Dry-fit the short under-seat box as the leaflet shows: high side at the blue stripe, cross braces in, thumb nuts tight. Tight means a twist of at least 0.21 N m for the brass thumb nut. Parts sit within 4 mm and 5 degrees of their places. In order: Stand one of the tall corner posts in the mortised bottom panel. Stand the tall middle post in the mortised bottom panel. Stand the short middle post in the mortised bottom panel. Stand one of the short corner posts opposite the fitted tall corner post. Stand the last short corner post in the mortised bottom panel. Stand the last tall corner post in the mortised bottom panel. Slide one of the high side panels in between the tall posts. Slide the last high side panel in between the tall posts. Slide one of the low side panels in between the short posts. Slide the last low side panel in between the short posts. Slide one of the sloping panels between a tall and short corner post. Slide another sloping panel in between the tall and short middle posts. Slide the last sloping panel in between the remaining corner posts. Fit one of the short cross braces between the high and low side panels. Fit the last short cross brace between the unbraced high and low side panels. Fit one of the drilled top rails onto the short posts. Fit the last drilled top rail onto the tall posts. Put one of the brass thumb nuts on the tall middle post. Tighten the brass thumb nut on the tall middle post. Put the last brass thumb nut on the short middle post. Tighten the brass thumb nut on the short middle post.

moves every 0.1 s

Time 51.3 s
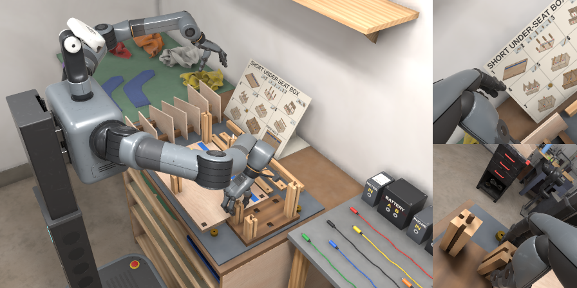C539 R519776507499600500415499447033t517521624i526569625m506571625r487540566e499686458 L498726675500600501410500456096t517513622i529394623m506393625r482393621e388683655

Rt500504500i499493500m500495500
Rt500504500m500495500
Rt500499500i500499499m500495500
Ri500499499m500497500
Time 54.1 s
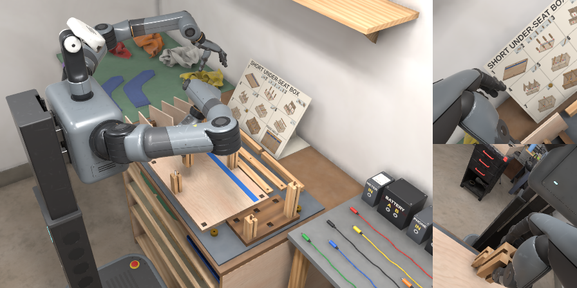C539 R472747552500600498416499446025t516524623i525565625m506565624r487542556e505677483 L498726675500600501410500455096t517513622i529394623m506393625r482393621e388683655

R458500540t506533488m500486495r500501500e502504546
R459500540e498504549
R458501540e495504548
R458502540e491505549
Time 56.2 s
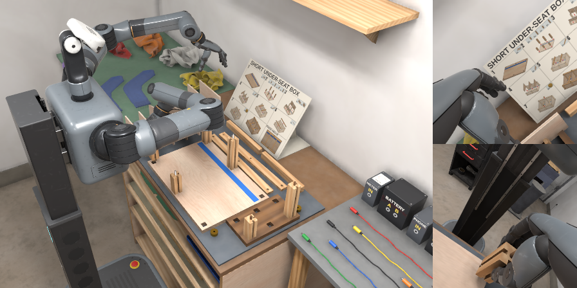C539 R436770586499600499416499446025t517524623i525565625m506565624r486543556e495693531 L498726675500600500410500456096t517513622i529394623m506393625r482393621e388684655

R498505498
R499505499
R500505499
R500505500
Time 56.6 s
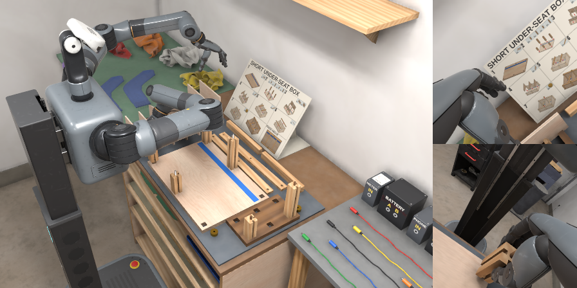C539 R435772586500600498417499445025t517524623i525565625m506565624r486543556e494694532 L498726675500600500410500456096t517513622i529394623m506393625r482393621e388684655

R500507500
R500507500
R500507500
R500506500
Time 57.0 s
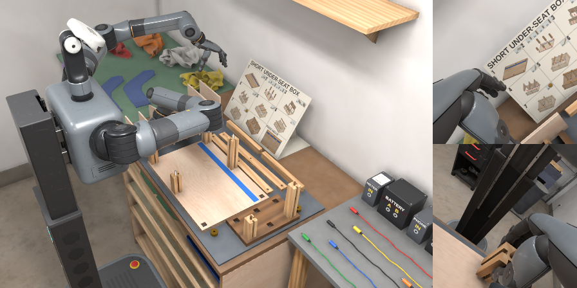C539 R435775586500600498417499445025t517524623i525565625m506565624r486543556e494695532 L498726675500600500410500456096t517513622i529394623m506393625r482393621e388684655

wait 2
Rt503526492i499486495m500490496
Rt501509498i500495499m500497499
Rt500499500i500501500m500501500
Rt500499500i500501500m500501500
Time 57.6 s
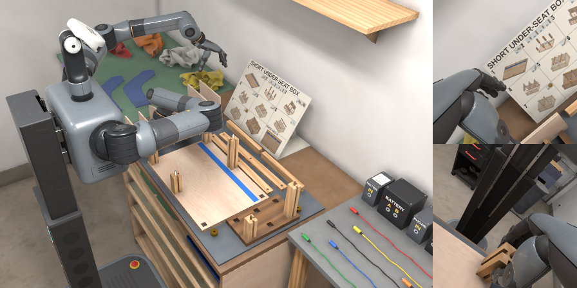C539 R435776586500600498417499445028t517521623i525566625m506566624r486543556e494696532 L498726675500600501410500456096t517513622i529394623m506393625r482393621e388684655

Rt500499500i500502500m500502500
Rt500499500i500502500m500502500
Rt500496500i501507500m500506500r500499502
Rt500491500i501511500m500510500r500499505
Rt500493500r500497506
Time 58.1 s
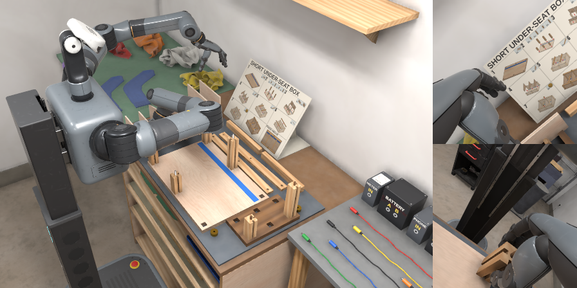C539 R435776586500600498417499445039t517517624i526573625m506572624r487542558e494696532 L498726675500600500410500456096t517513622i529394623m506393625r482393621e388684655

Rt500497500r500498506
Rt500501500r500499505
Rr500500504
hold
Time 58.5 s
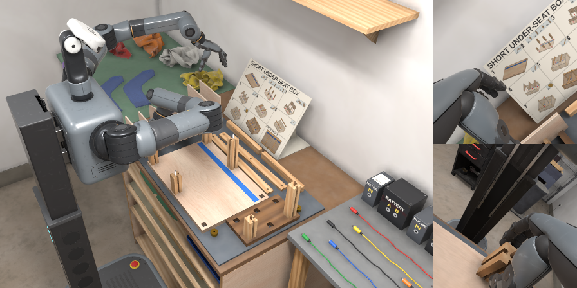C539 R435776586500600498417499445047t517515624i526579625m506578624r487540565e494696532 L498726675500600500410500456096t517513622i529394623m506393625r482393621e388684655

Rt500501500
R500499500
R500496500
R500491500
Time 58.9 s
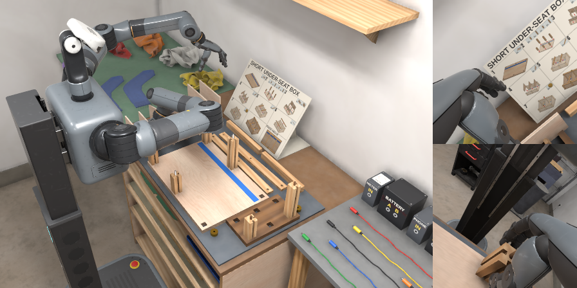C539 R435775586500600498417499445046t517515624i526579625m506578624r487540566e494696532 L498726675500600500410500456096t517513622i529394623m506393625r482393621e388684655

R500482500e502489498
R500475499e502484498 Le499499500
R500469498e503483496
R503468496499502500500e505484492
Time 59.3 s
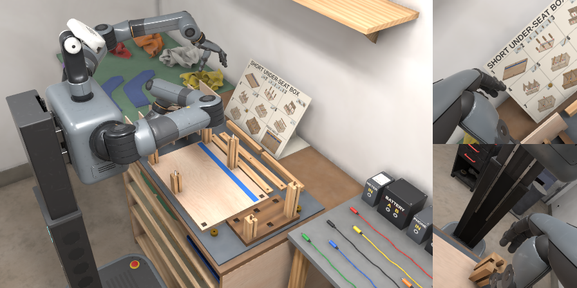C539 R435764585500600498416499445046t517515624i526579625m506578624r487540566e495690531 L498726675500600500410500456096t517513622i529394623m506393625r482393621e388684655

R514474487499507500500e513486477
R525481476500512500500e520485460
R534490465500516500500e522488447
R538495460500518500500e519489439
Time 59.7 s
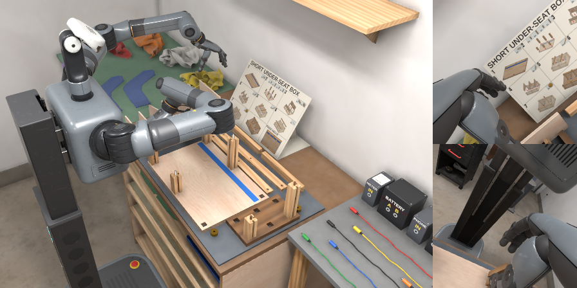C539 R447757574500600498407500462046t517515624i526579625m506578624r487540566e502683515 L498726675500600500410500456096t517513622i529394623m506393625r482393621e388683655

R540498459500519500500e514489432
R540499459500519500500e506489434
R540499459500519500500
R540499459500520500500
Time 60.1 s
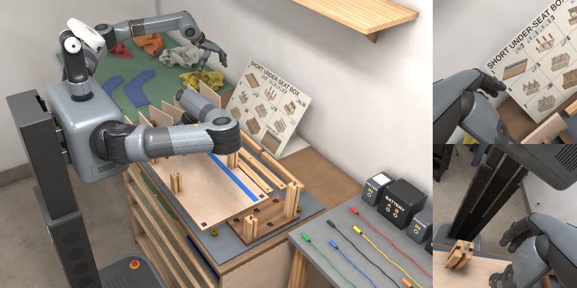C539 R464756556500600499400500490046t517515624i526579625m506578624r487540566e505679485 L498726675500600500410500456096t517513622i529394623m506393625r482393621e388684655

R541499459499520500500
R541499458499519500500e481490443
R540499459499519500500e477490448
R540499460500519499500e474492453
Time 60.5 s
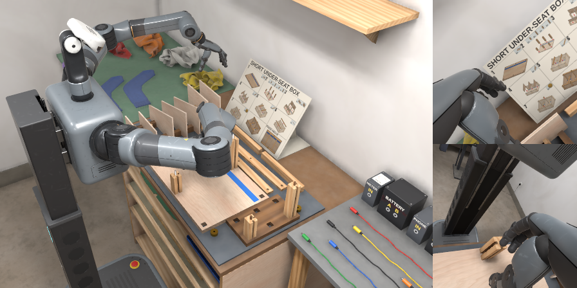C539 R482756538499600499402500520046t517515624i526579625m506578624r487540566e497676459 L498726674500600500410500456096t517513622i529394623m506393625r482393621e388684655

R540500460500519499500
R540499460499519500500
R541499459499520500500
R541499459500520500500
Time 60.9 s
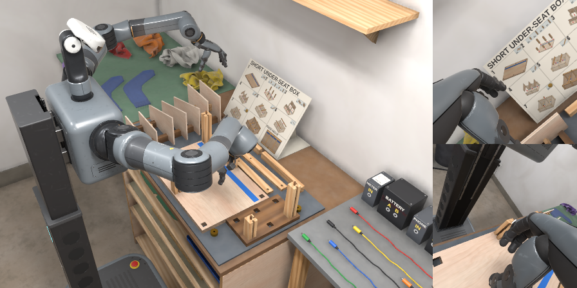C539 R499756521499600499412500548046t517515624i526579625m506578624r487540566e485673443 L498726675500600500410500456096t517513622i529394623m506393625r482393621e388683655

R541499459500519500500
R541499459500519500500
R541499459499519499500
R539500460499519500500
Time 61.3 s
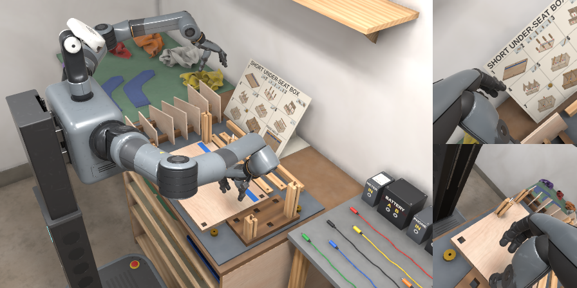C539 R517755503499600500430500571046t517515624i526579625m506578624r487540566e477672436 L498726675500600500410500456096t517513622i529394623m506393625r482393621e388683655

R537502462500518500500
R532505468500516500500
R523511477499511499500
R513517487499506499500
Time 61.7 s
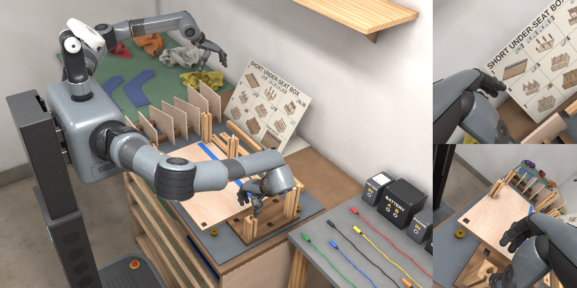C539 R529759490499600500446500584046t517515624i526579625m506578624r487540566e476673435 L498726674500600501410500456096t517513622i529394623m506393625r482393621e388683655

R506516495
R502511499500501500500
R500505500
hold
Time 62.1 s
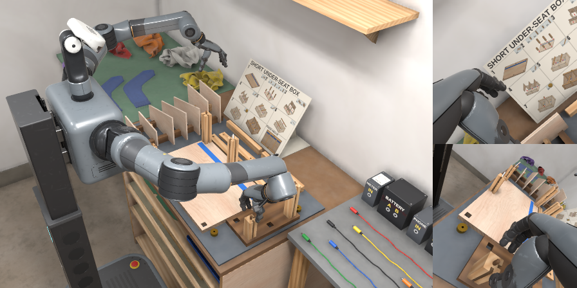C539 R530763490499600500447500585046t517515624i526579625m506578624r487540566e478674436 L498726675500600501410500456096t517513622i529394623m506393625r482393621e388683655

R499500500
hold
hold
R500503500
R499507500
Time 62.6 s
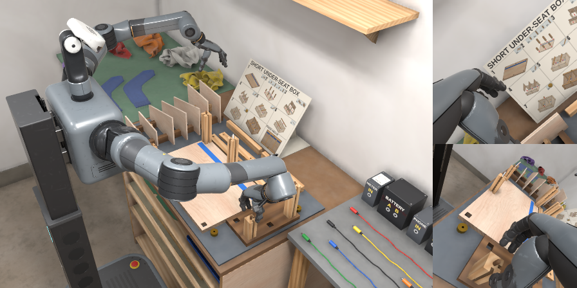C539 R530764490499600500447500585046t517515624i526579625m506578624r487540566e478674436 L498726675500600501410500456096t517513622i529394623m506393625r482393621e388683655

R499514499
R499520499
R500522499
R500521500
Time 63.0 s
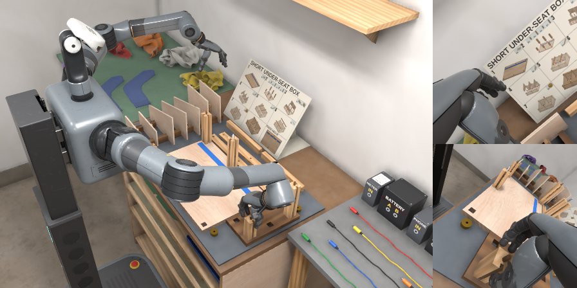C539 R529771489499600500447500585046t517515624i526579625m506578624r487540566e480676437 L498726675500600501410500456096t517513622i529394623m506393625r482393621e388683655

R500516500e506502505
R500510500e504500504
R500504500
hold
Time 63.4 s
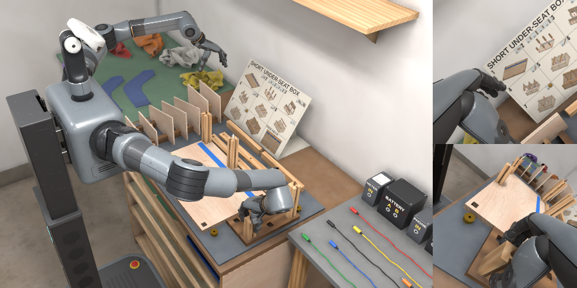C539 R529776489499600500447500585046t517515624i526579625m506578624r487540566e482677439 L498726675500600501410500456096t517513622i529394623m506393625r482393621e388684655

hold
hold
Rt500505500i499494499m500495500
hold
hold
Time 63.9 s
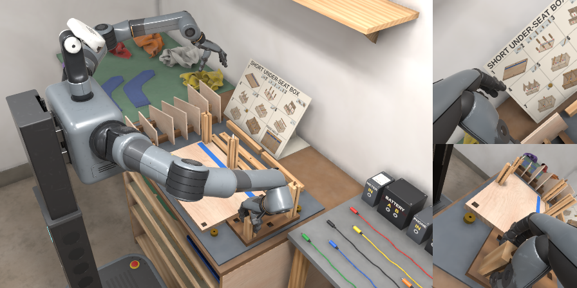C539 R529776489499600500447500585039t517518624i526574624m506574624r487540566e482677439 L498726675500600501410500456096t517513622i529394623m506393625r482393621e388684655

Rt500504500i500496500m500495500
Rt500504500
Ri500497500m500496500
Rt500504500i500496500m500495500
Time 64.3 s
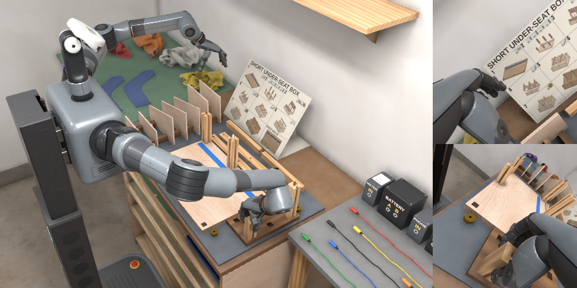C539 R529776489499600500447500585031t517523624i526571624m506570624r487540566e482677439 L498726675500600501410500456096t517513622i529394623m506393625r482393621e388684655

Rt500504500
Rt500499500i500496500m500501500
Rt501512497i500496499m500495498r500500499
R500500500t502524493i499491498m500489496r500500497
